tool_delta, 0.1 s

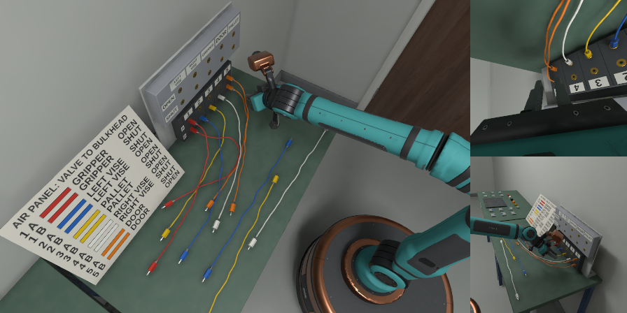R 75 770 682, -40 63 66, -86 0 -52, 23. Camera 897, 2 87 49, 100 -2 0

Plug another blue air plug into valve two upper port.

R537500465522503518500
